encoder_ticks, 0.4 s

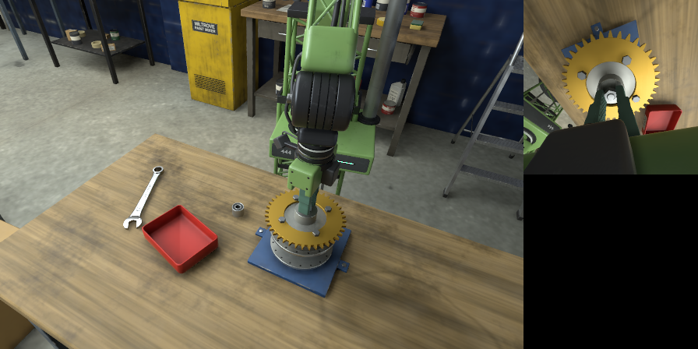R joints -7 19 126 0 35 -69, 625 65 134, 0 0 -100, 96 -26 0, 18. Torso joints 547. Camera 1101 100 617, -74 -20 -64, -28 96 1
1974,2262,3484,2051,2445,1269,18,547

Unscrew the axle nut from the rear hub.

1973,2261,3486,2044,2442,846,0,547
